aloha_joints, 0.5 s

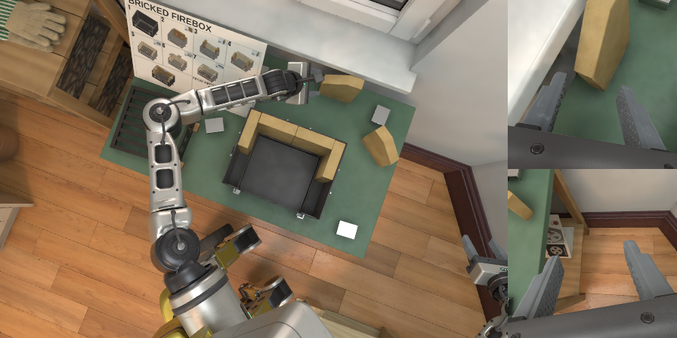R joints 78 29 -65 51 -89 64 -35, 678 -171 252, 41 50 -76, 77 -64 0, 60. L joints 62 69 -73 83 -105 36 -24, 582 424 164, 68 -10 -73, -52 -77 -38, 50. Torso joints 393. Base. Camera 247 213 1184, 4 9 -100, 85 -53 -1
[1.080, 1.205, -1.280, 1.457, -1.831, 0.635, -0.427, 0.46, 1.361, 0.501, -1.132, 0.897, -1.545, 1.117, -0.608, 0.54, 0.393, 0.000, 0.000, 0.000]

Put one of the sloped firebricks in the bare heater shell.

[1.067, 1.100, -1.284, 1.314, -1.811, 0.603, -0.490, 0.46, 1.361, 0.501, -1.132, 0.897, -1.545, 1.117, -0.608, 0.54, 0.393, 0.000, 0.000, 0.000]
